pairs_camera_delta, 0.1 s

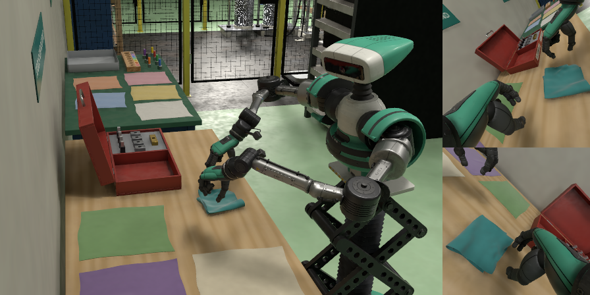R 0 89 1918, -7 91 40, -91 10 -40, 43, tips 15 18 124, 24 76 125, 6 76 125, -10 40 66, -22 39 59. L -26 150 1662, -16 84 52, 75 45 -49, 31, tips 15 -24 124, 24 -70 125, 6 -70 125, -10 -40 66, -21 -39 60. Base. Camera 951, 2 -91 -41

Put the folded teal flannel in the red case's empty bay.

R: position x=-7 y=+7 z=-20 rotation rx=+0.1 ry=+2.5 rz=+0.0 grip=+1 thumb thumb_x=+0 thumb_y=-1 thumb_z=+0 index index_x=+0 index_y=+0 index_z=+0 middle middle_x=+0 middle_y=+0 middle_z=+0 ring ring_x=+0 ring_y=+1 ring_z=-1 little little_x=+0 little_y=+0 little_z=-1 | L: position x=-3 y=+3 z=-19 rotation rx=-0.5 ry=-7.0 rz=-5.7 thumb thumb_x=+0 thumb_y=+0 thumb_z=+0 index index_x=+0 index_y=+0 index_z=+0 middle middle_x=+0 middle_y=+0 middle_z=+0 ring ring_x=+0 ring_y=+0 ring_z=+0 little little_x=+0 little_y=+0 little_z=+0 | base forward=+0 left=+0 turn_left=+0.0
